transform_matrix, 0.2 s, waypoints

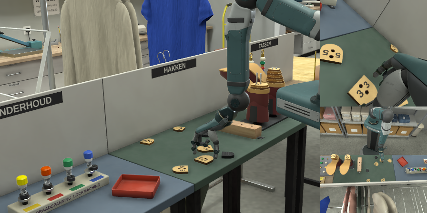R 391 302 830, -5 9 -99, 85 53 0, 47, tips 15 4 124, 15 89 125, 6 43 75. Base. Camera -924 1005 1440, 89 -36 -28, -39 -92 -4
matrix: -0.523 0.851 -0.055 0.391 0.846 0.526 0.090 0.302 0.105 0.001 -0.994 0.830; gripper: 0.047; thumb: 0.015 0.004 0.124; index: 0.015 0.089 0.125; middle: 0.006 0.043 0.075
base: 0.000 0.000 0.000

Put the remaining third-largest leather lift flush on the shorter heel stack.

matrix: -0.518 0.854 -0.054 0.391 0.849 0.520 0.091 0.301 0.106 0.001 -0.994 0.815; gripper: 0.036; thumb: 0.015 0.012 0.124; index: 0.015 0.081 0.125
base: 0.000 0.000 0.001
